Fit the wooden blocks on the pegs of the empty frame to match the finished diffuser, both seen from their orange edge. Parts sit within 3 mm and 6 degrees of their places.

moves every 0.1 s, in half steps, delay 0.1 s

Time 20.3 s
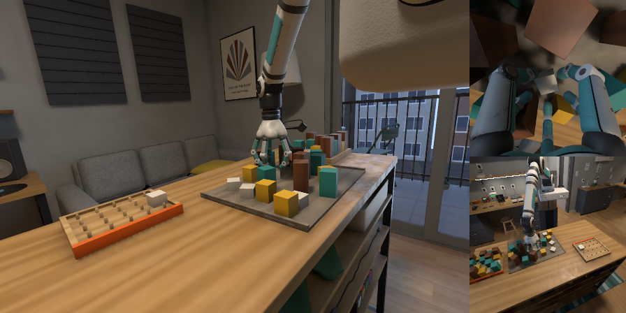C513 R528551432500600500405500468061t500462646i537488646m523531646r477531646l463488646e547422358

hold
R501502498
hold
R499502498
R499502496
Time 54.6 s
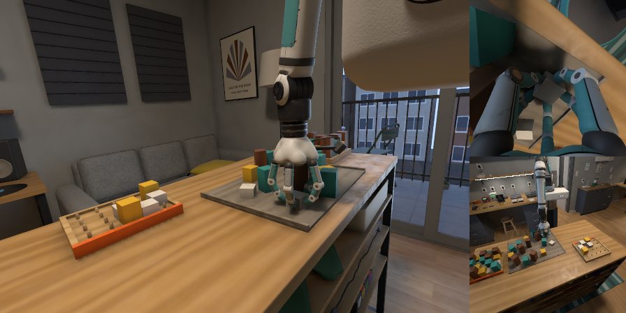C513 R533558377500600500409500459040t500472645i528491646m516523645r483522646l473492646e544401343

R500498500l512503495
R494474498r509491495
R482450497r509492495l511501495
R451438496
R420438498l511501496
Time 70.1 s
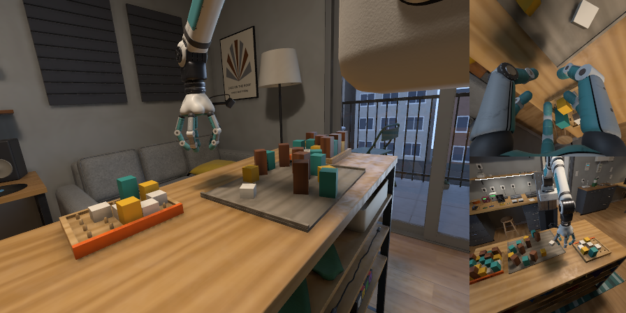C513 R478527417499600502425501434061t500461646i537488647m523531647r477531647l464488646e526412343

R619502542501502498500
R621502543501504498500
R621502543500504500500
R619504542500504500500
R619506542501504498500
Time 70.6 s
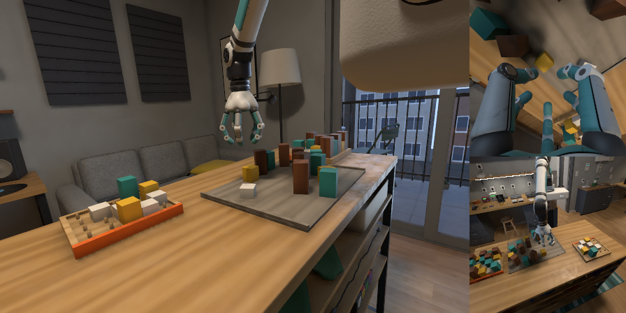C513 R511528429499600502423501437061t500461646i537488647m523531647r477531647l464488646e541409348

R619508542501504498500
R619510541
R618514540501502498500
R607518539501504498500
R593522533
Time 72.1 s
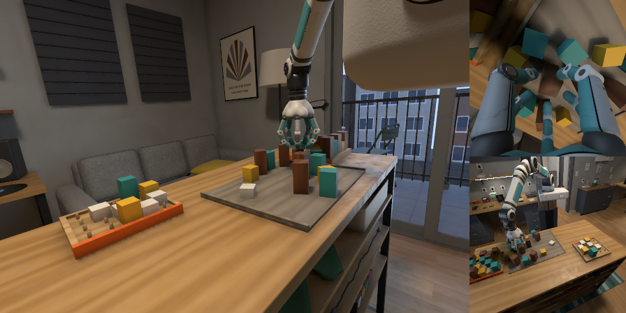C513 R553539444500600502420501440055t500464646i534489647m521528647r479529647l466489646e560421359

R499528498t500511500i490503500m496494500r506492500l510503500
R501520498t500504500i495501500m497496500r503496500l504501500
Rt500499501m499499500
Rt500502498i494502497m495493496r503496497l505502497
Rt500507497i489504495m492488494r507491495l510505495
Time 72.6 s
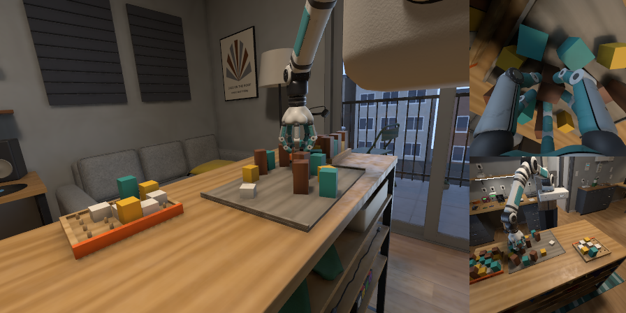C513 R553542445500600502419501441042t500471647i527491647m518524647r484522647l473491646e560423360

Rt500510495i485505492m490486492r509488492l515506493
Rt500509496r509489493
Rr509489494l513505494
R497500497i487506494
Rl511506494
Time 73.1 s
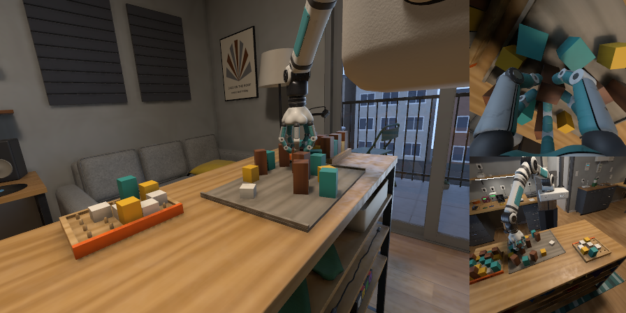C513 R553543445500600502419501441039t500473645i525491646m517523646r484521646l476490645e560423360

hold
hold
R499470498
R493438494500498500500
R476412489501492498500
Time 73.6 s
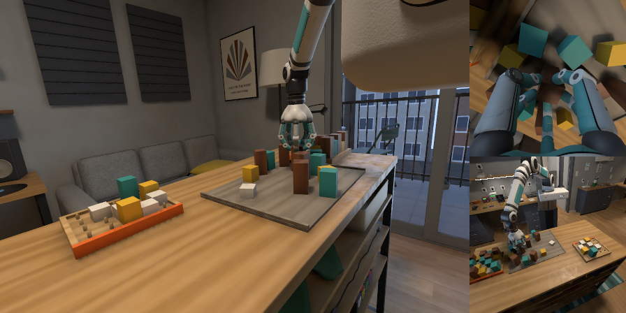C513 R552536444500600503420501440039t500473645i526491646m517524646r484521646l476490645e560418358

R455402483501488498500l511507495
R428408475500482500500
R407426467498478501500
R392450463498474499500
R384468461498472499500m491486493r510490494l511508495
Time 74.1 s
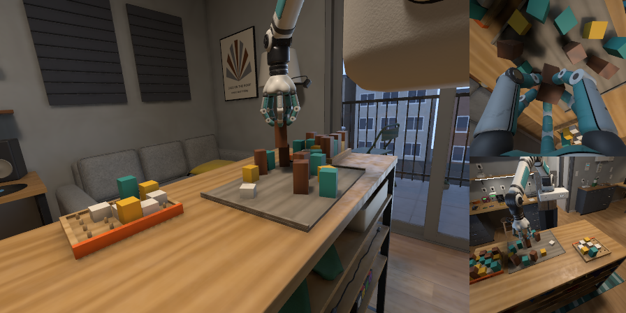C513 R531514438500600502432502427039t500473645i526491646m517524646r484521646l476491645e551405348

R381484459499470502500
R381494459499470502500
R381498459499470502500
R381498459498470501500
R381500459498470499500
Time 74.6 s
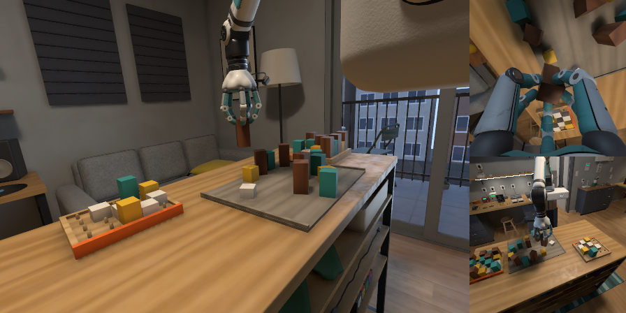C513 R498512427499600501455501411039t500473645i526491646m517523646r485521646l476491646e537405343

R381502459500470500500
R381502459499470502500
R382502460499470502500
R382504460499470502500
R381504459499470502500
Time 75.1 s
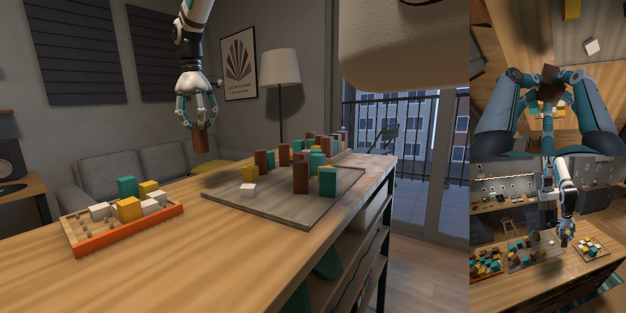C513 R464512416499600501483501402039t500473645i526491646m517523646r485521646l476491646e521412340

R381506459499470502500
R384508463500470500500
R395512466500474500500t500507497i487507493l510508494
R409516468499478502500
R434520477499482502500
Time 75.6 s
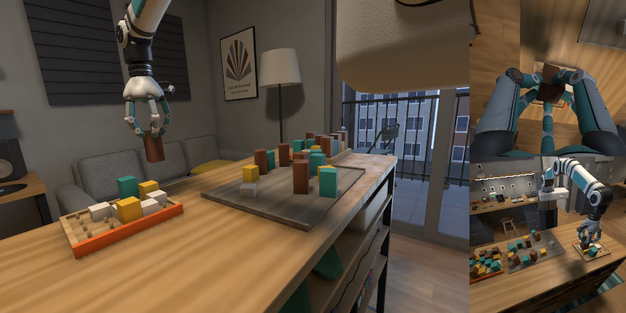C513 R433515406500600500509500400039t500473645i526491646m517524646r485522646l476491645e506431337

R459520484499488502500
R483514493
hold
Rt500506498m489487493
hold
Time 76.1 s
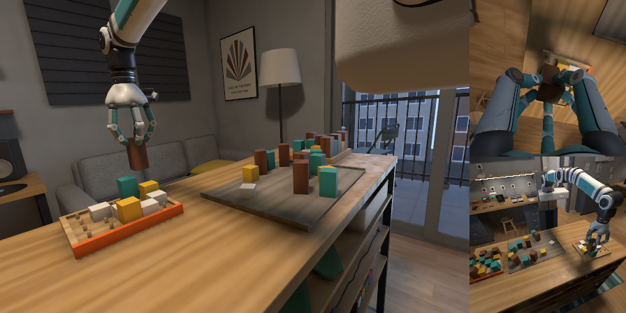C513 R427518404499600500514500401039t500473645i526491646m517524647r485522646l476491645e502439337

hold
hold
hold
R506500500
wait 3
R502510499
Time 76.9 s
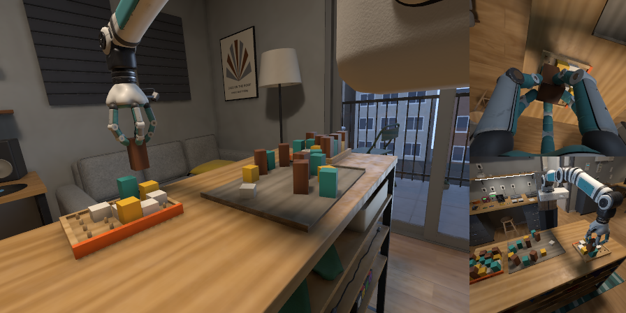C513 R427518404499600500514500401039t500473645i526491646m517524647r485522646l476491645e503439337

R502522501
R502528501498500499500m489486492r509488493
R504530499
R505540497
R505548497
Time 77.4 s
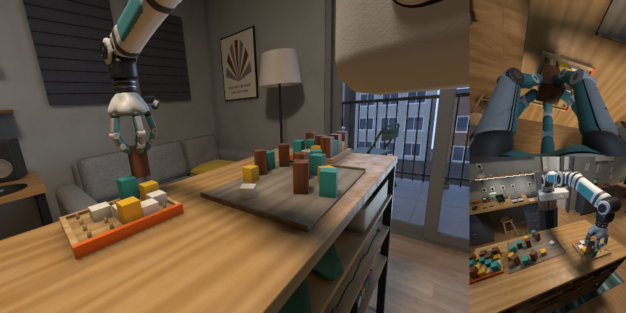C513 R427526405499600499514499401039t500473645i526491646m517524646r485521646l476491645e502446338

R504556499
R504552499
R505540497
R503524497r510489493l509509495
R503516497
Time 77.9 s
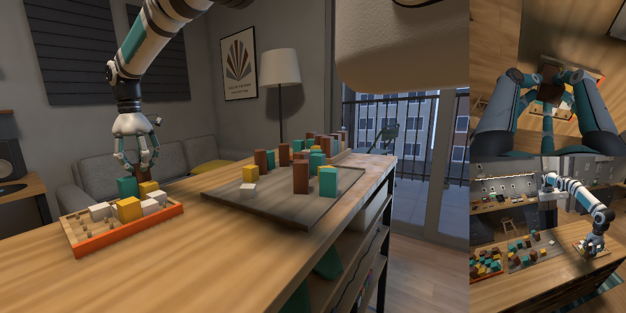C513 R427538404499600499514499401039t500473645i526491646m517524646r485521646l476491645e501454338

R505516497
R504510499
hold
hold
Rt500504498i490506495m492489494r507491495l507506496
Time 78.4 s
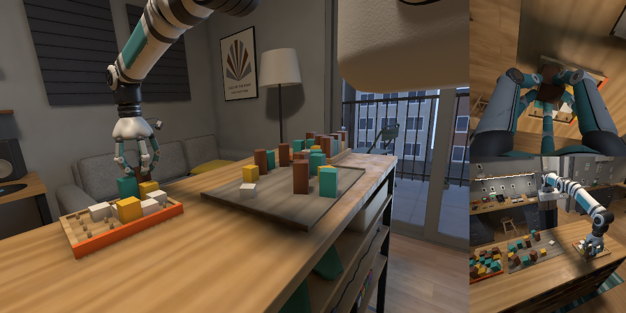C513 R427540404499600499514499401040t500473645i526492646m517524647r485522646l475492645e501456338

Rt500501500i497502499m497496499r503497499l502502499
R504500499t500499500i501500500m501500500r500501500l499500500
R504498499
Rt500499500m500500499r500500499l499500500
R504494499t500499500i500500499m500500499r499500500l499500500
R505468497t500497500i502499500m501502500r498502500l497499500
R509446496t500491500i508497500m504505500r495507500l491498500
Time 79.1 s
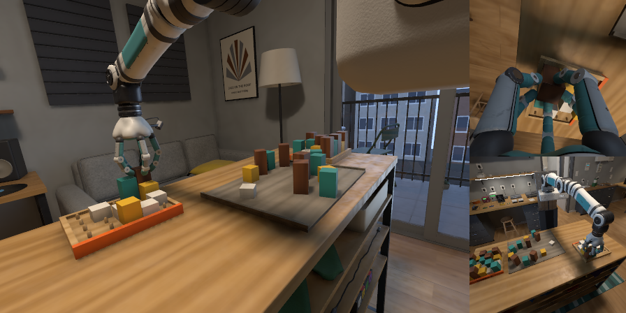C513 R427539404499600499514499401044t500471646i528491646m519526647r483523646l474491646e501453338

R528456496t500490501i510497501m505507500r494508500l490497501
R547482495500502500500t500493501i508498501m504505500
R555494495m502502500
R556494493500502500500t500499500
R565494492500502500500l499500500
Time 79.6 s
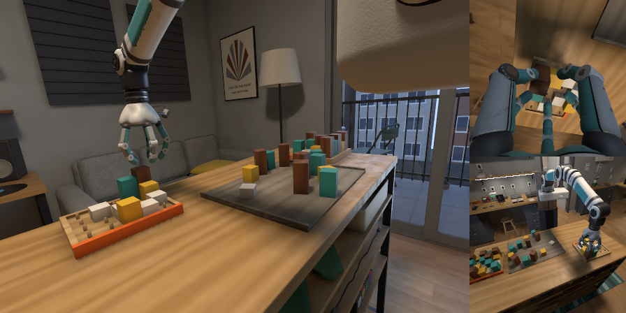C513 R437531404499600499513499401062t500462647i537488647m523532647r477531646l464488647e506431338

R590498490500504500500
R611500490
R624500488501504498500
R631502488501506498500
R632508488
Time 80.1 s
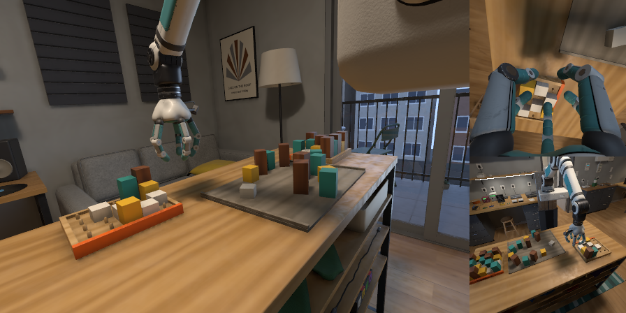C513 R464530401499600500509500400062t500461646i537488647m523532647r477532646l463488647e520409336

R632514488501504498500
R629528487501506498500
R622544487
R599562489499504498500
R571572493
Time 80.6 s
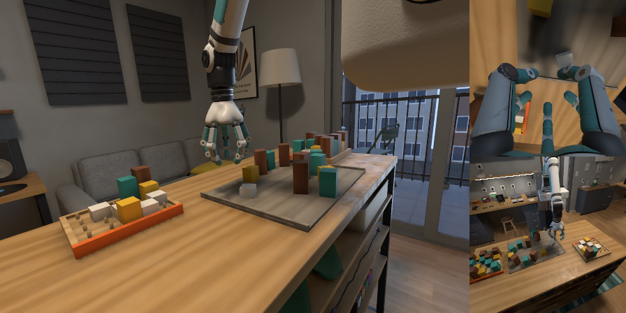C513 R498538398499600500505500400062t500461646i537488647m523532647r477532646l463488647e533402339

R541570495
R520556497
R507530498
R502510499
hold
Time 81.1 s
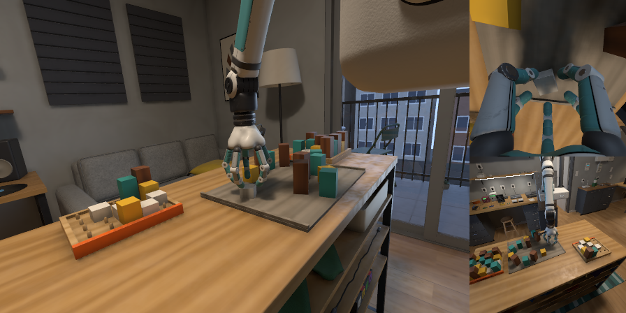C513 R506551397500600500504500400062t500461646i537488647m523532647r477532646l463488647e533408344

hold
hold
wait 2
R500500500
hold
R501502498
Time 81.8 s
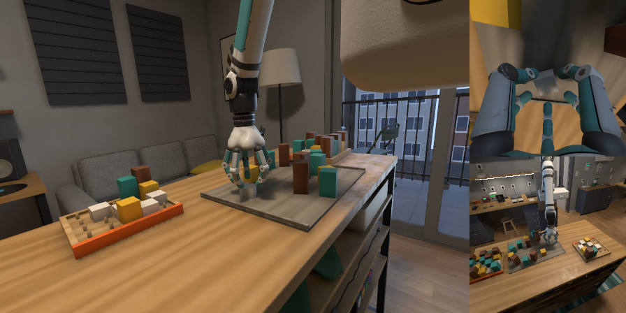C513 R505551397500600500504500400062t500461646i537488647m523532647r477532646l463488647e533408344

hold
hold
R501518498499502502500t500503500i496501500m498497500r502498500l503501500
R501536498499504502500t500507500i493502500m496494500r504495500l507502500
R502534499500504500500t500510500i490503500m494492500r506492500l510503500
R502522499t500511500i489503500m493491500r507491500l511504500
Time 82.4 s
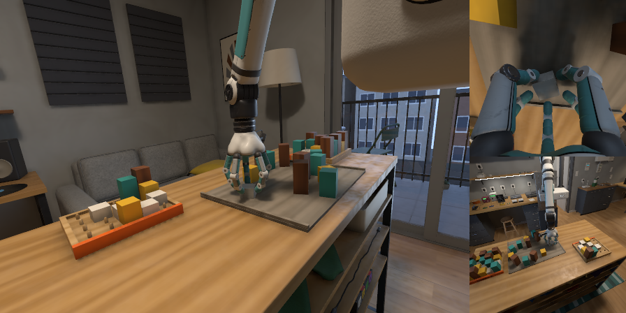C513 R505557397500600499502499400051t500467646i532490647m520527647r480528646l468490647e532411346

R502510499502500501500t500505500i494502500m496496500r504495500l505502500
R502504499t500504500i495501499m496495499r503496500
Rt500502499i495501498m497496498r501498499l505501498
Rt500506497i489503495m494492495r505493496l512503495
R500498500t500510495i484504492m491488493r508488493l517505492
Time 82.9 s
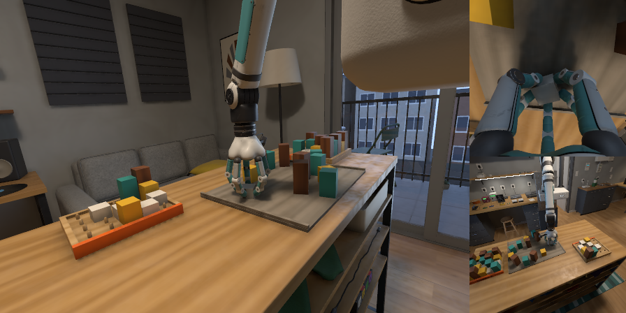C513 R505558397500600500502500400040t500473647i526492647m517522647r484523646l472491647e532412346

R500472500t500511495i484504492m490488493r509488493l518506491
R502438499r508488494
R502404499i487500495m490494496
R502382499i487498496m489495496l517505493
R499372498i487497496
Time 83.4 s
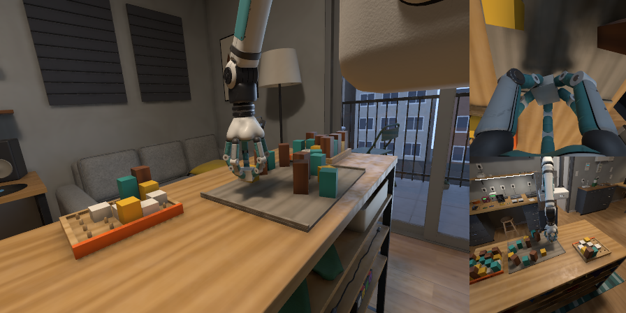C513 R505538397500600501502501400037t500474646i524495646m517519645r484522646l472491647e536399338

R486380492498502499500
R445424476498510499500i486496495m488496496l517505492
R401470459500516500500
R379496449501520498500
R376500448500522500500
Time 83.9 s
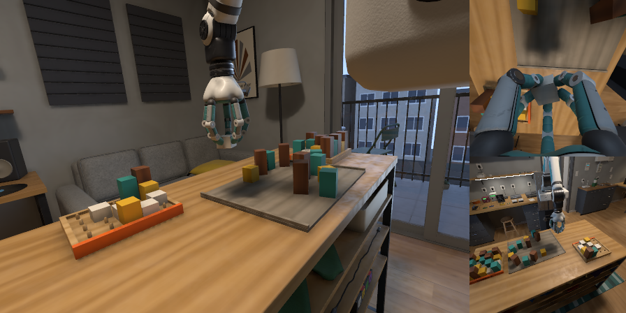C513 R486521389501600501491501400037t500474646i524495646m516519646r484522646l472491647e531392327

R378502446500520500500i486495494m487497495r509488493
R382502447500520500500i486494494l518505491
R382502447499520502500
R379500449499520502500i487493495m487498496
R381500449500520500500
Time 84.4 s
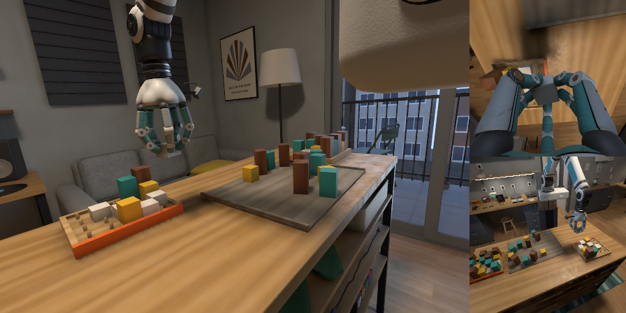C513 R452521375501600501472501404036t500474646i524494646m516519645r484522646l472491647e515399322

R381502449500522500500
R381502449499522502500
R383504450499520502500
R395518453501518502500
R414540461501514502500
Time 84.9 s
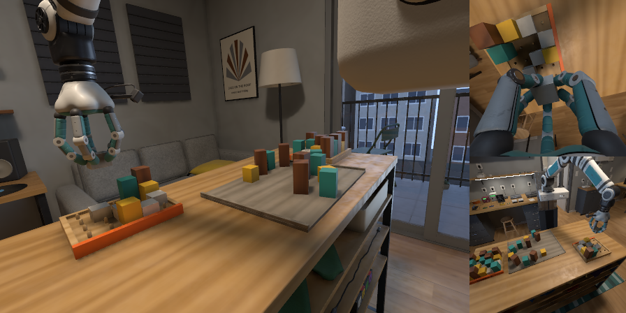C513 R420522361502600501454502411036t500474646i524494646m516519645r484522646l472491647e499415316

R452572478499508502500
R487592494
R504584501
R506560502
R504530501
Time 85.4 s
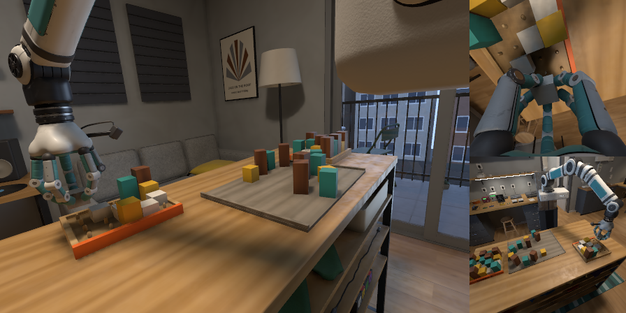C513 R413542359502600500451501413036t500474646i524494646m516519645r484522646l472491647e492431317

Ri488494496m488499496r510488493l519506491
R502500499
hold
hold
hold
R504500499
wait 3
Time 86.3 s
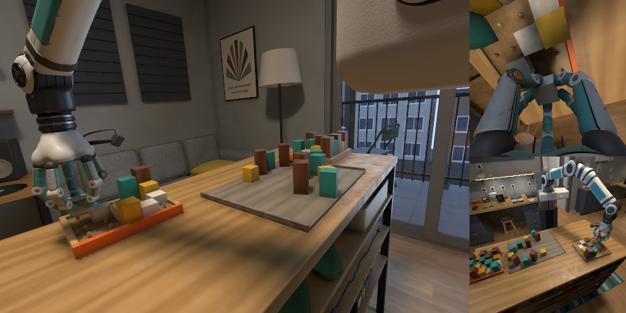C513 R413543358501600500451501413036t500474646i524494646m516519645r484522646l472491647e491431317

R506510502499494502500
R506520500500490506500
R506520500
R504512499499498502500t499511495i489494496m488499497r509487493
R502514499
